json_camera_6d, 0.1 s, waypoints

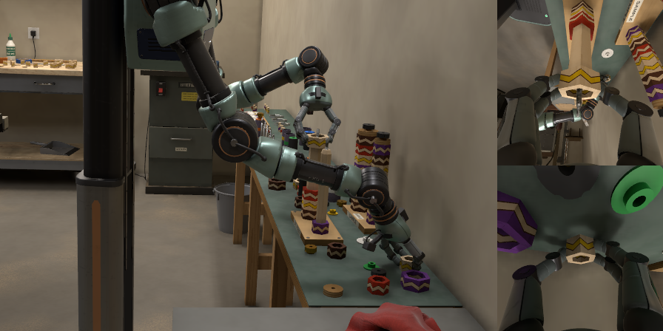R 373 223 1540, 45 75 49, -52 -22 83, 34, tips 0 -25 145, 12 26 146, -12 26 146. L 187 -76 1788, 1 93 -36, 100 3 9, 49, tips 0 33 145, 12 -34 146, -12 -34 146. Base. Camera 594, 5 -97 -24
{"right": {"position": [0.373, 0.223, 1.540], "rotation": [-0.726, 0.625, -0.286, -0.518, -0.225, 0.825], "gripper": 0.034, "thumb": [0.000, -0.025, 0.145], "index": [0.012, 0.026, 0.146], "middle": [-0.012, 0.026, 0.146]}, "left": {"position": [0.187, -0.076, 1.788], "rotation": [-0.096, 0.359, 0.929, 0.995, 0.026, 0.092], "gripper": 0.049, "thumb": [0.000, 0.033, 0.145], "index": [0.012, -0.034, 0.146], "middle": [-0.012, -0.034, 0.146]}, "base": [0.000, 0.000, 0.000]}

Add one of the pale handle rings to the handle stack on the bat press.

{"right": {"position": [0.373, 0.223, 1.539], "rotation": [-0.726, 0.628, -0.278, -0.518, -0.235, 0.823], "gripper": 0.020, "thumb": [0.000, -0.003, 0.137], "index": [0.012, 0.007, 0.140], "middle": [-0.012, 0.008, 0.141]}, "left": {"position": [0.185, -0.031, 1.799], "rotation": [-0.107, 0.351, 0.930, 0.994, 0.026, 0.104], "gripper": 0.035, "thumb": [0.000, 0.010, 0.139], "index": [0.012, -0.015, 0.142], "middle": [-0.012, -0.014, 0.141]}, "base": [-0.001, 0.000, 0.000]}
